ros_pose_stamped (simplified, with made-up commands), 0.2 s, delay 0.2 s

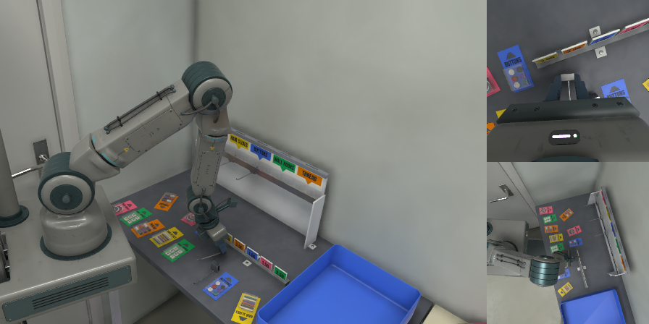R 469 -2 39, 37 2 -93, 6 -100 0, 25. Base. Camera -15 -847 906, 47 73 -50, 86 -50 8
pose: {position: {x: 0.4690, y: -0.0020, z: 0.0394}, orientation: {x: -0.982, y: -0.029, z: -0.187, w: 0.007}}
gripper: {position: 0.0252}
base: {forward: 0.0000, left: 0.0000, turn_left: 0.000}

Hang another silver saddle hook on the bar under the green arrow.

pose: {position: {x: 0.4921, y: 0.0044, z: 0.1066}, orientation: {x: -0.982, y: -0.044, z: -0.184, w: 0.018}}
gripper: {position: 0.0000}
base: {forward: -0.0001, left: 0.0000, turn_left: 0.000}
